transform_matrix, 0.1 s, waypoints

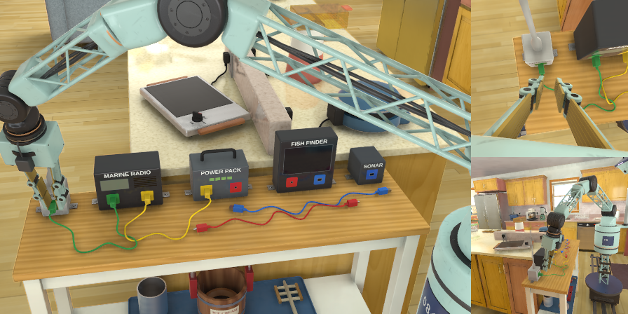R 934 -504 99, -6 -24 -97, -96 28 -1, 27. Base. Camera 694 669 916, -17 -83 -53, -98 19 1
matrix: -0.271 -0.961 -0.061 0.934 -0.930 0.277 -0.240 -0.504 0.247 -0.008 -0.969 0.099; gripper: 0.027
base: 0.000 0.000 0.000

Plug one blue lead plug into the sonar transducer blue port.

matrix: -0.633 -0.756 -0.169 0.911 -0.731 0.655 -0.191 -0.477 0.255 0.002 -0.967 0.100; gripper: 0.025
base: 0.000 0.000 -0.001
